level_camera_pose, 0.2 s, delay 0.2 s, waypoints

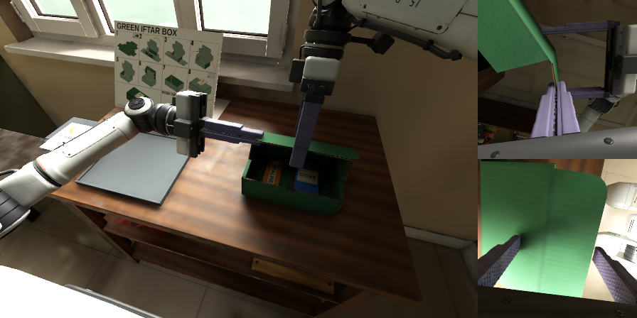R 122 298 313, -9 95 -29, -27 -31 -91, 114. L 35 278 318, 96 0 -29, 12 -92 37, 2. Base. Head 17 47. Camera 479, 0 73 68, 100 0 0
R530575328491595471473469409114 L509570330596500471512408537002 B500500500 E500500

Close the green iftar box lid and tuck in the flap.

L509574329596500471500400498000 E499500
